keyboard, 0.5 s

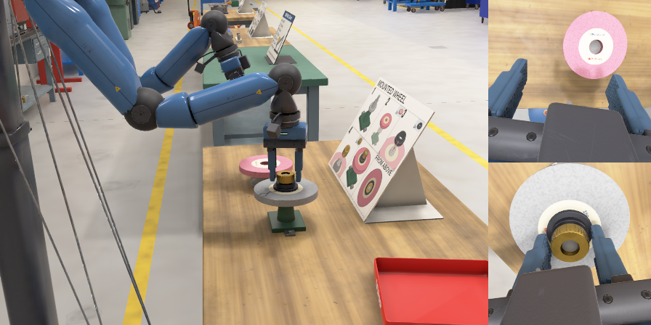R 80 474 1276, 0 100 0, 99 0 -17, 49. L -5 367 1619, 37 93 -8, -6 -6 -100, 94. Base. Camera 597, -1 33 95, 100 3 0

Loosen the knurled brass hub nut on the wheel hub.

R> e60
